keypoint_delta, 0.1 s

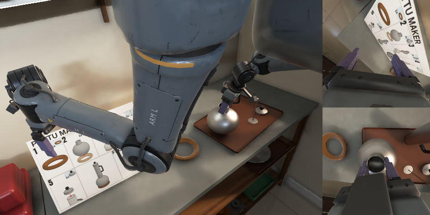R 236 563 753, -24 95 20, 65 0 76, 47. L -358 391 437, -2 100 4, 25 -3 97, 94. Base. Camera 712, -7 57 82, 99 12 0

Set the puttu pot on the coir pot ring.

R492473497506501507492501493 L500500500 B500500500
